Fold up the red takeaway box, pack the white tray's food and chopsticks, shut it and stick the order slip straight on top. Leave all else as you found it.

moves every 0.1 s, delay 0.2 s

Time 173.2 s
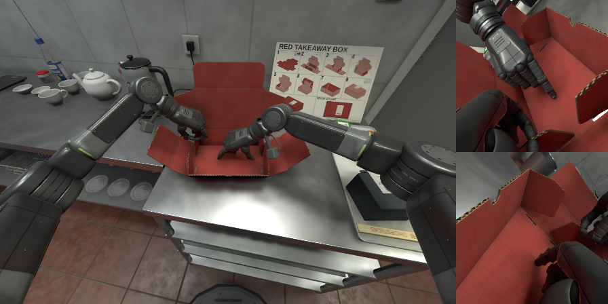C546 R505616354496598519400496501076t515483619i515603624m506544574r490540566l479539560e590566298 L471604363501598518400500502000t518463606i519449608m506455563r490457556l478459551e406577297 E500538

L500514495496500501500
L500513497
hold
L500512498497500501500
hold
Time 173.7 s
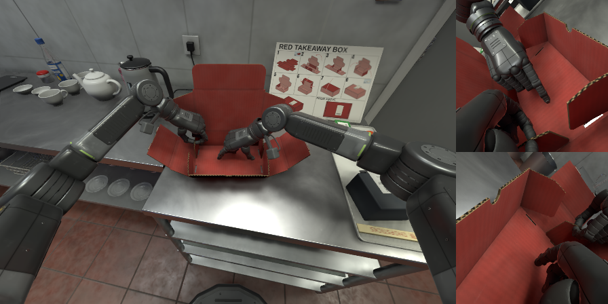C546 R505616354496598519400496501076t515483619i515603624m506544574r490540566l479539560e590566299 L471605361501599513400501501000t517463605i519449608m506455563r490457556l478459550e406578297 E500538

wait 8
R505507500t501507503i501486503
R505494499t500515505i500485502
R504477496t500518504i500483496e502482502
R502460493t500515503i500488494e504475501
R500449490t500508501i500492486e505471500
R502449487499500499500i500497492 Le500500500
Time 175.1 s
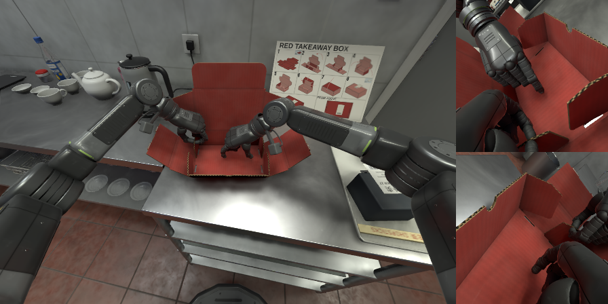C546 R506610352499598517400499502052t515498624i515586623m506544574r490540566l479539560e591563298 L471605360501599513400501501000t517464605i519450608m506455563r490457556l478459550e406577296 E500538

R512459485494500500500t500500497i500497492
R524472482488500500500t501505493i501497494
R536485480483500500500t501510486
R541491478481499500500t501514489i500496500l500500499
R543494478479499500500t500515499i502488496m500500497r500500497l500500498
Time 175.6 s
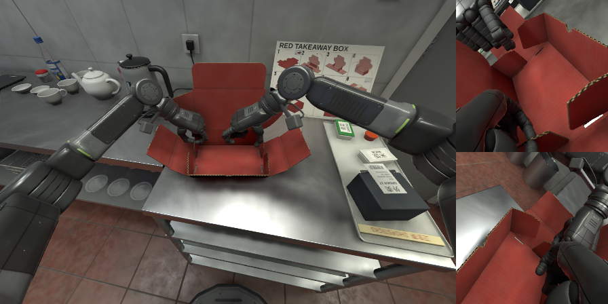C546 R511592345500599510400500502041t516505623i515580610m506544574r490540566l479539560e595552296 L471605360501599513400501501000t517464605i519450608m506455563r490457556l478459550e406576296 E500538

R541496478479499500500t499497500i500501500m499500500r499500500l500499500e517502488
R533504482484500500500t499497496i500502499m500500501l500500501e514503490
R522515486489500500500t500495493i499507501r500500501e511508491
R511527491494500500500e506513495
R504532495t500500497
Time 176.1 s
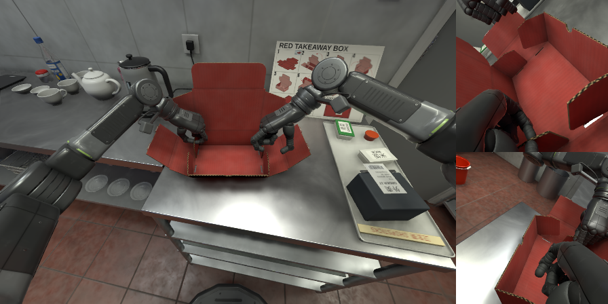C546 R531590333499598478400499501029t516516612i516576607m506544574r490540566l478539560e604553290 L471605360501599513400501501000t517464605i519450608m506455563r490457556l478459550e405576296 E500538

R500527502
R499517508
R499509513
R500507515
R500508515
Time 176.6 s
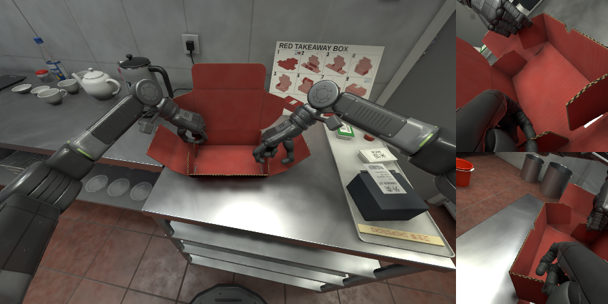C546 R532601333499597474400499501030t516516607i516578607m506544574r490540566l478539560e605559289 L471605360501599513400501501000t517464605i519450608m506455563r490457556l478459550e405576296 E500538

R500508515
R500509514
R500510514
R500511512
R500511510
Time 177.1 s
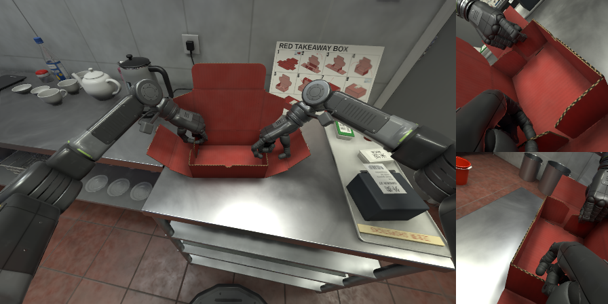C546 R532605341499597474400499501030t516516607i516578607m506544574r490540566l478539560e600560293 L471605360501599513400501501000t517464605i519450608m506455563r490457556l478459550e405576296 E500538

R500508505
hold
Rm500500502
hold
hold
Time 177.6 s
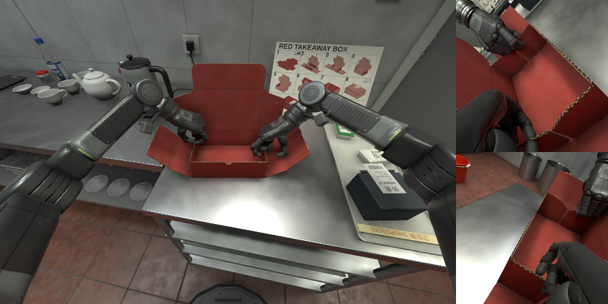C546 R532607345498597476400499501030t516516607i516578607m506543574r490540566l479539559e597562295 L471605361501599513400501501000t516464605i519449608m506455563r490457556l478459550e406577296 E500538

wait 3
Li504517487
R501507500 L499509499499500501500t502491496i502509495
R501508501 L499507500501500501500t500501500i500501500
Rl499500501 L499504501503500501500i500499500
L499501503503500501500t500502500i500498500
R501508499497500498500 L500498503502500500500t500503500i500497500
Rm499501501l499500501 Lt500504501i500497500
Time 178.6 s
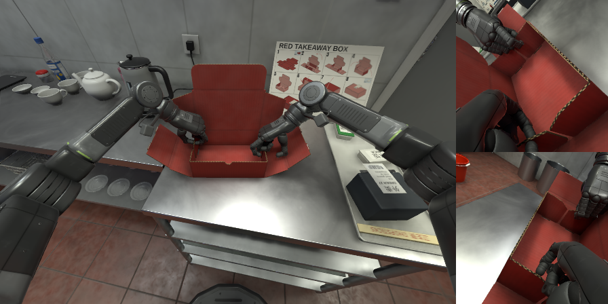C546 R532607345498597477400498501030t516516607i516578607m506543574r490540566l479539559e597562295 L470606360500599516400500501000t516464605i519449608m506455563r490457556l478459550e405577296 E500538

Lt500508501i498488500m500501505r500500503l500500503
Rm500501501 L501497498t500513501i498483500m500500506r500502506l500502504
L500487495t499514503i497481500m500500506r501504505l501502508
L500475492t498513506i498485500m500500506r500502505l501501505
L497466488499500499500t499508503m500501505r500499503
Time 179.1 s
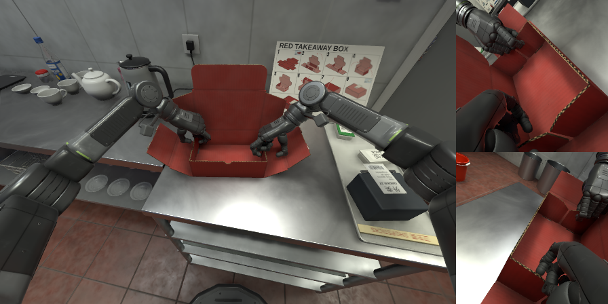C546 R532607345498597477400499501031t516516607i516578607m506544574r490540566l479539560e597562294 L471605361500598517400500501017t516477606i517433608m506456568r490458560l478460554e405577295 E500538

L493464486497500498500t500502499r500499503l500500502
Rm500500501 L485462483494500495500t500499497r500500502
L478461481491501493500t501498498m500500501
L474461480489501492500t501499499r500501501
L476463481489501492500
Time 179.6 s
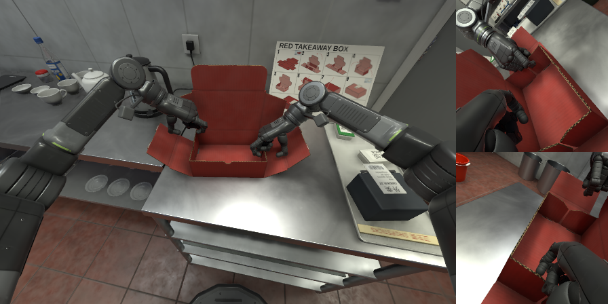C546 R532607345498597477400499501031t516516607i516578607m506544574r490540566l479539560e597562294 L467588354505599512400505501031t515485608i516422608m506457574r490459565l478461559e401572294 E500538

Rm500499502 L485475487492500495500
L494489494496500498500
hold
L501500500
hold
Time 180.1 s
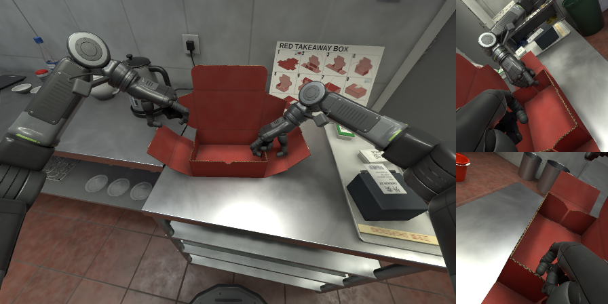C546 R532607345498597477400499501030t516516607i516578607m506543574r490540566l479539560e598562294 L459576347514599500401514501030t516484607i516422608m506456574r490460566l478461560e396568292 E500538

hold
Rm500501501
hold
Rl499500501
hold
L501500499
hold
Rl498500500
Lt500500501i500499502m500500501
Rm499500501 Lt501504508i500493510m499499512r500501505l501501501
Lt502513514i502483516m498488532r499498527l502503513
Lt500522514i504479513m498459546r497472550l499491538
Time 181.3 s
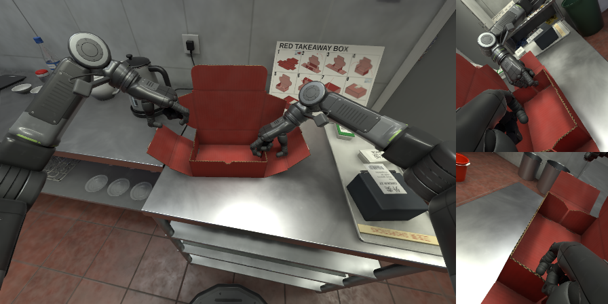C546 R532607345498597477400499501030t516516607i516578607m506544574r490540566l477539560e597562294 L459576347514599500401514501031t516485608i516420609m506457575r490460566l478461560e396568292 E500538

Lt497522507i505486506m499446536r497440547l493459546
Lt500514501m500457515r499443526l491435526
Lt499506499i502496499m500477501r500467506l492448504
Rl499500501 Lm500488500r500486498l500477495
Rm501500502 Lr500491498l502493497
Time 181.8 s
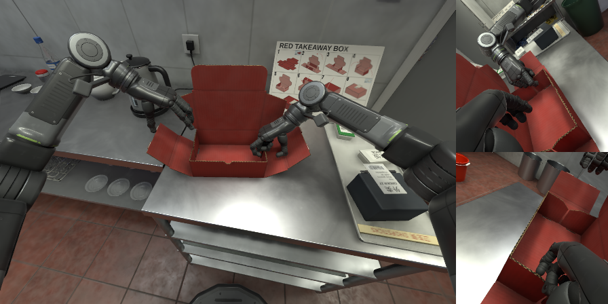C546 R532607345498597477400499501030t516516607i516578607m505543574r490540566l477539560e597562294 L459576347514599500401514501096t516511623i521397625m504403625r487404623l472411608e396568292 E500538

Ll501496497
Rl499500500
L501499500
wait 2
Rm500501501
hold
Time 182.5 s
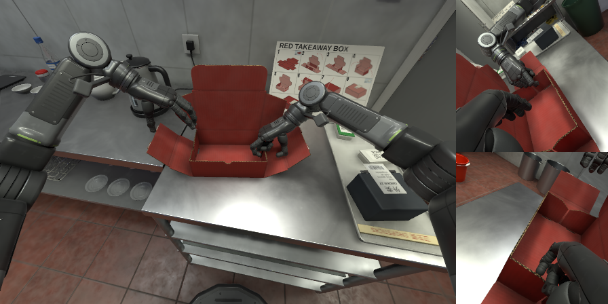C546 R532607345498597476400499501031t516516607i516578607m507544574r490540566l476538560e597562294 L459576347514599500401514501096t515512623i521394624m504394626r488393621l472399604e396568292 E500538

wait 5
Rm499500502 L497500499500500499500t500498501i500502501r500501500l500499500
L481502501500500494500t500489502i500511502m500506500r500507500l500506503
L464504502500501488500t500484501i500516501m500512499r500512500l500510505e481509483
Re497499502 L453506503500501484500t500488500r500512500e479510480
L452506503500501484500t500493500i500508499m500511500r500512500l500504502
L455509503500500487500i500504500m500506500r500506500l500503501
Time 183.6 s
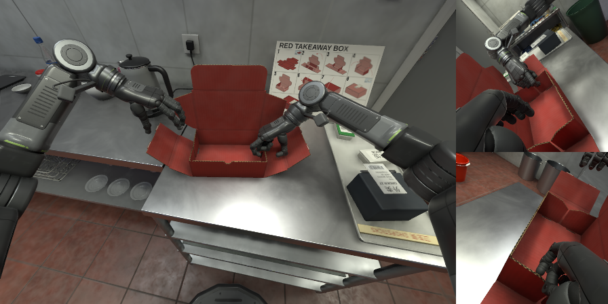C546 R532607345498597477400498501031t516516607i516578607m506544574r490540566l477538560e597562294 L453577347521598500402521501086t515504624i521405626m504400625r488400621l472404607e392570289 E500538

L458512502500500491500t500498498m500505500r500505500
Rm501500502l500499500 L463515502500500495500m500504500
L466517502t501500500i500501500m500501500
L470520502t500495500i500504500m500502500
R502507498 L476521501t500498500i500501500
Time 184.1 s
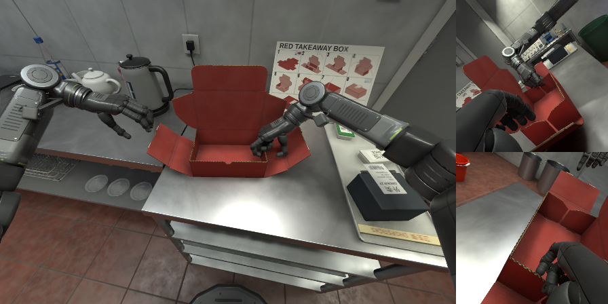C546 R532607345498597476400499501030t516516607i516578607m506543574r490540566l477538560e598561294 L430583349541591500409541502066t515494624i521413625m504412625r488413621l472411609e386574282 E500538

L488523500500501499500i500499500
Rl499501501 L499526500500500498500
L506527500500500497500
Rm499500501 L507526500500500498500
L507526499500500497500e502510497
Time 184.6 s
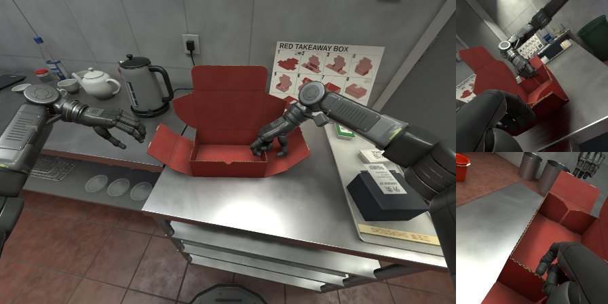C546 R532607345499597476400499501030t516516607i516578607m507543574r490540566l477538560e598561294 L422594350543590500410543503063t515492624i521414625m504413625r488413621l472411609e386577281 E500538

L507525499
L504517499500500498500
hold
hold
Rm500501501
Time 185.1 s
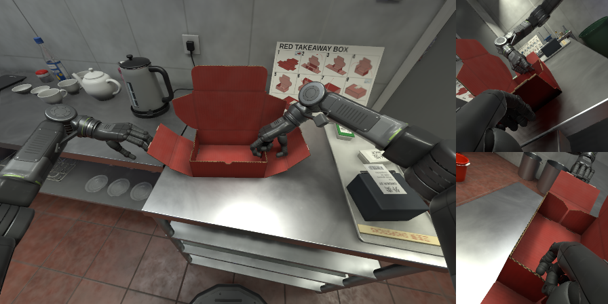C546 R532607345498597476400499501030t516516607i516578607m506543574r490540566l477538560e598561294 L425606350547588499412547502063t515492624i521414625m504413625r488413621l472411609e388582279 E500538

hold
Rl500501500
hold
L501498500
Rm501500501l499500500
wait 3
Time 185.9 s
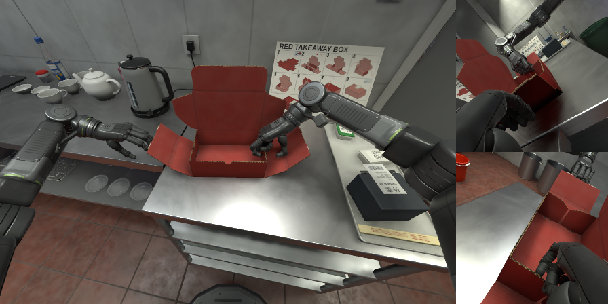C546 R532607345498597477400499501031t516516607i516578607m506544574r490540566l477539560e598561294 L425606350547588500412547503063t515492624i521414625m504413625r488413621l472411609e388582280 E500538

hold
Rl500500501 L510488499500500498500
L519477498500500495500
Rm499500500 L526471498
L529473499499500498500
L532475499
L534479499
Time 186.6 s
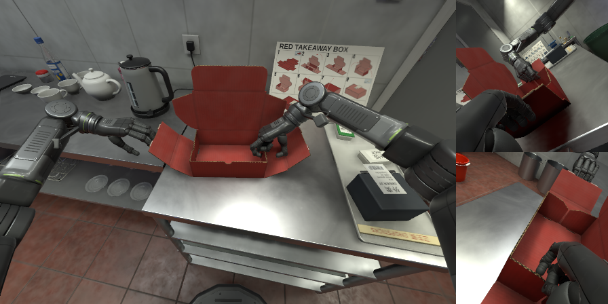C546 R532607345499597477400499501031t516516607i516578607m507544574r490540566l477538560e598561294 L431599350551586499414551502063t515492624i521414625m504414625r488413621l472411609e388583280 E500538

L535482498
Rm500499501 L536485499e505500506
L537489499e506500507
L538492499
Rm500500501 L536497499
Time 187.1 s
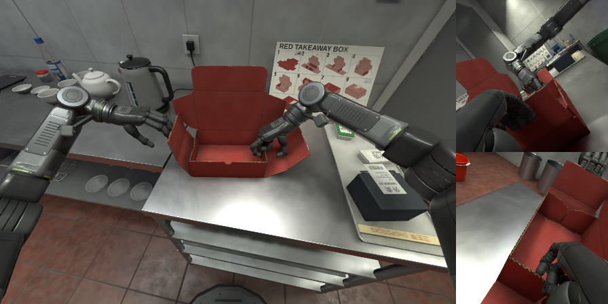C546 R532607345498597477400499501030t516516607i516578607m506543574r490540566l477538560e598561294 L447590349551586499414551502063t515492624i521414625m504414625r488413621l472411609e390583282 E500538

L533502499
Rm500501501 L528507499
L524510499
L521511499i500498500
L521512499i500497500
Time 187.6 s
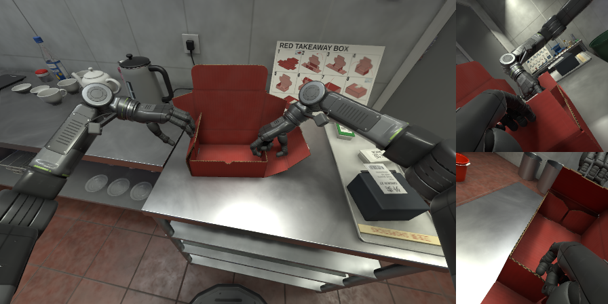C546 R532607345498597477400499501030t516516607i516578607m506543574r490540566l477538560e598561294 L463588349551586499414551502063t515492624i521415625m504414625r488413621l472411609e395584285 E500538

Rl499500500 L520514499501500501500i500496500
L517514499501500502500
L511509499i500499500m500499501
Li500501500
hold
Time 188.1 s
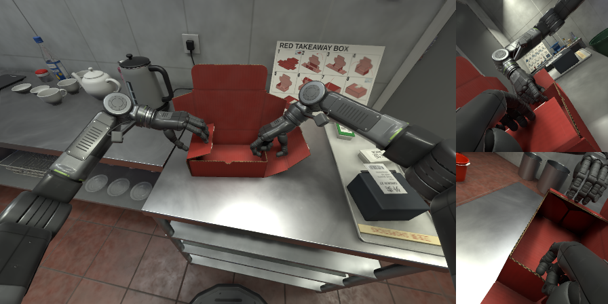C546 R532607345498597477400499501030t516516607i516578607m506544574r490540566l477538560e598561294 L473595349551586499414551503064t515492624i521413625m504415625r488413621l472411609e399588286 E500538

hold
L501505501500500504500i500505500m500505500r500505500l500504500
Rl500500501 L502509502500501508500
L502513502500501512500i500505500r500505500l500504500
L502514501500500513500i500505500m500505500r500505500l500504500
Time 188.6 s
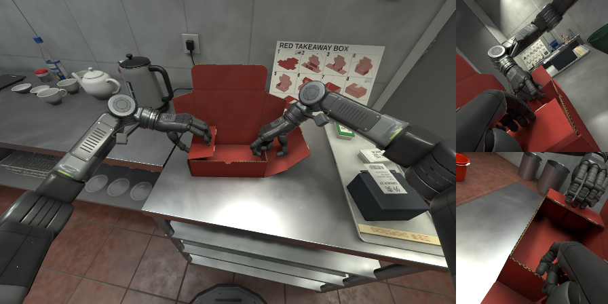C546 R532607345498597477400499501030t516516607i516578607m506544574r490540566l477538560e598561294 L474597349548588499412548503062t515493624i521416625m504415625r488416621l473414610e399588286 E500538

L501516500500500513500i500505500m499500500r500505500l500504500e501491505
L501517500500500513500t500491500i500503500m500501500l500504500
Rm501500501l499500500 L500517500500500513500
L500517500501500512500t500491500i500503500m500503500r500503500l500503500
L498516499501500510500t500494500i500505500m500504500r500504500l500504500
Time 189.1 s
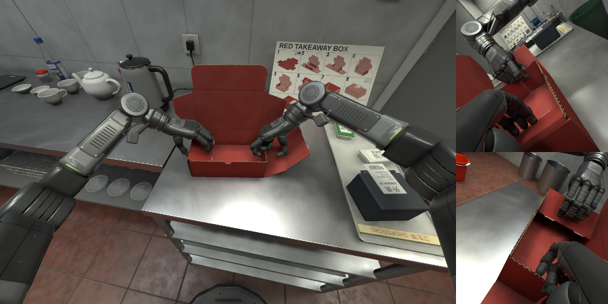C546 R532607345498597477400499501030t516516607i516578607m506544574r490540566l477538560e597561294 L474605349528596499404528503053t515488624i521421625m504418625r488422621l472420610e401585289 E500538

Rm500500501 L497515499501500507500t500495500i500506500m500505500r500504500l500504500
L496512500500500504500t500495499i500506499m500505499r500505500l500504500
L496509500500500503500t500495499i500505499m500505499r500505500l500504500
L497504500t500495499i500506499m500504499r500505500l500504500
Rm499500501 Lt500495499i500505500m500503500r500501500l500503500
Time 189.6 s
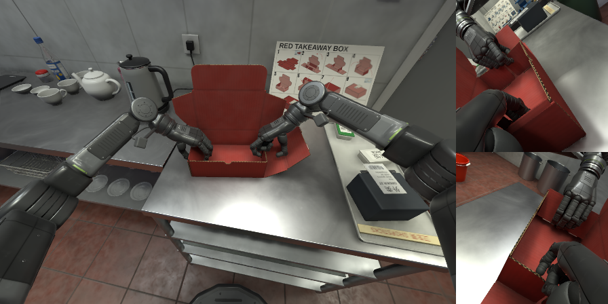C546 R532607345498597476400499501030t516516607i516578607m507543574r490540566l477538560e597561294 L472612349516599500401516504040t515479624i521426625m504424625r488427621l472425610e402584290 E500538

Lt500495499i500506500m500503500r500501500l500503500
L499500500t500494499i500506499m500503500r500502500
Lt500493499i500507499m500504500l500502500
R500499499500500500500 L500499499t500492499i499508499r500502499l500502500
Lt501491498i499509498m500504499r500503499l500502500
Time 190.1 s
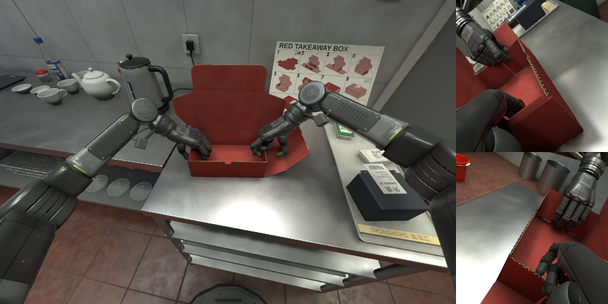C546 R532607345498597476400499501030t516516607i516578607m506543574r490540566l477538560e597561294 L472614349514599500401514504029t516473623i521430625m504429625r488430622l472431610e401584290 E500538

Lt501489498i499510498m500505499l500503500
Rl501501500 Lt501487497
Lt501486496i500510498
R500500499 Lt501484496i500511498m500505499l501502500
Lt502483495i500512497
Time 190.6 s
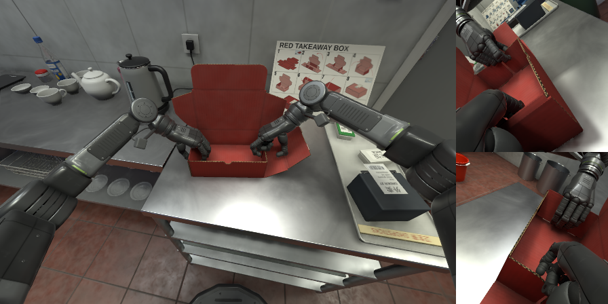C546 R532607345498597477400498501030t516516607i516578607m506543575r490540566l477538560e598561293 L471613349514599500401514504025t515472623i521433625m504432625r488432621l472434610e401584289 E500538

R500501499 L500499500t502482495i499513497m500506499
R501504498498500499500 L496500499t502481494i499513496m500506498r500501500l500502500
R502507496496500498500 L492500499t502480494i499514496m500507498
Rm500501500 L493500499t502480493i500515495r500502500l500503499
R502507497 Li500517495m501509497l501504499
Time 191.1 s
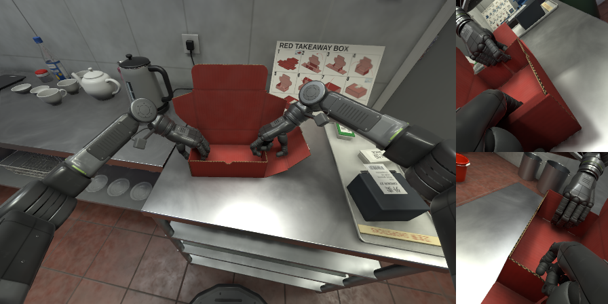C546 R532607345498597477400498501030t516516607i516578607m506543575r490540566l478539560e597561294 L471614349514599500401514504020t515469623i521434625m504434625r488433621l473436610e401584289 E500538

Lt502484494i500518494m501510497r500502500l501505499
Lt502484494i499517494r500502500l500504499
Rm500500501 Lt502482493i499517494m500508497r500502500
Rl499499500 L498499499t502480493i499518494m500508497r500502500
Lt503480492m500509497r500503499
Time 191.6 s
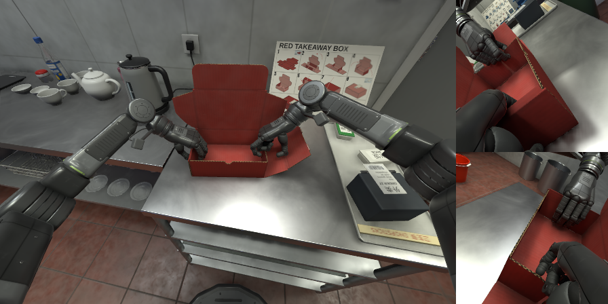C546 R532607345499597476400499501031t516516607i516578607m506544574r490540566l478539560e597561294 L470614349514599500401514504011t515463622i522437625m504437625r488436621l472438609e400584289 E500538

Lt503479491i498519492m500510496r500503499l501503499
Rm500499502 Lt503478491i498521492m500511496r500503499l501504499
Lt503477490
Lt503476489i499521491l501503500
hold
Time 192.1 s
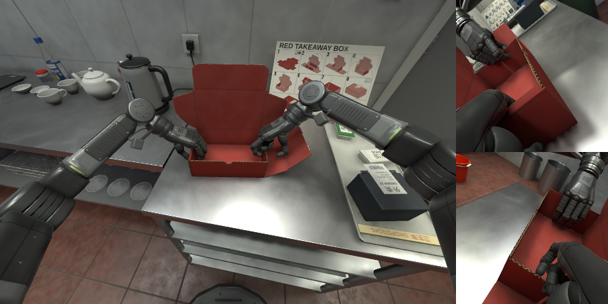C546 R532607345499597475400499501030t516516607i516578607m506543573r490540566l477538560e597561294 L469614349514599500401514504007t515461622i521439625m504439625r488438621l472439609e400584289 E500538

hold
Rm501500502 Lt504476489i499521491m501510495r500502500l500504499
L500499500500499499500
Rm500500503l499500501
Lr501503499l501504499
L500499500500499500500
hold
